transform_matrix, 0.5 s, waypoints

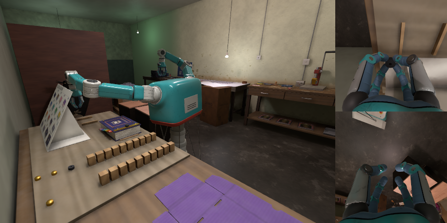R 389 -293 274, 0 -1 -100, 89 -46 0, 28, tips 0 -21 123, 21 0 123, 0 21 124, -21 0 123. L 525 503 109, 0 -1 -100, -83 -56 1, 17, tips 0 14 123, 16 0 123, 0 -16 123, -14 0 123. Base. Camera -662 992 410, 58 -76 -30, -80 -61 -1
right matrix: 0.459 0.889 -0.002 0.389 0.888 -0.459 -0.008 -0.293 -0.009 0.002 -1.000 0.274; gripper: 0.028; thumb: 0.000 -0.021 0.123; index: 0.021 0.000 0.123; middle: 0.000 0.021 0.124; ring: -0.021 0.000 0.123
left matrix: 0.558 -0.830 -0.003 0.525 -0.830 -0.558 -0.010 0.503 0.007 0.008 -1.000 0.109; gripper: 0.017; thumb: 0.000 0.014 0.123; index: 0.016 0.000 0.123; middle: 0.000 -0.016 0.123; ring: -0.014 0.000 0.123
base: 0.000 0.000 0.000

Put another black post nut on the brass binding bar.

right matrix: 0.459 0.889 -0.002 0.388 0.888 -0.459 -0.008 -0.293 -0.008 0.002 -1.000 0.273; thumb: 0.000 -0.020 0.123; middle: 0.000 0.020 0.124
left matrix: 0.558 -0.830 -0.003 0.525 -0.830 -0.558 -0.010 0.502 0.007 0.008 -1.000 0.110; gripper: 0.002; thumb: 0.000 0.005 0.118; index: 0.003 0.000 0.117; middle: 0.002 -0.003 0.117; ring: -0.001 0.000 0.116
base: 0.001 0.005 -0.112
